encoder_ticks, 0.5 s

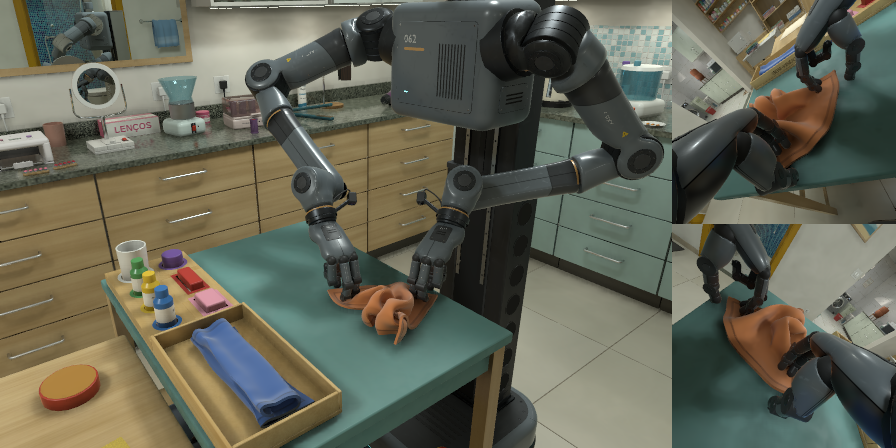R joints 58 46 -103 110 26 -21 36, 409 37 18, 2 5 -100, 25 97 6, 40, tips 17 18 123, 26 75 125, 6 75 125, -13 40 67. L joints -40 28 -46 126 -47 -61 74, 284 148 18, 6 0 -100, -95 -31 -5, 31, tips 17 -23 123, 26 -71 124, 6 -70 124, -13 -41 66. Torso joints 729. Base. Camera 969 755 544, -56 -73 -39, -79 61 -2
2711,2571,880,3301,2349,1806,2453,40,17,18,123,26,75,125,6,75,125,-13,40,67,1592,2364,1526,3487,1512,1354,2885,31,17,-23,123,26,-71,124,6,-70,124,-13,-41,66,729,0,0,2048

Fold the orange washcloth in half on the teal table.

2709,2563,880,3291,2351,1807,2452,24,17,22,123,25,69,125,6,70,125,-13,40,66,1600,2362,1528,3479,1520,1351,2882,15,17,-26,123,26,-67,124,6,-66,124,-13,-41,66,728,0,0,2048
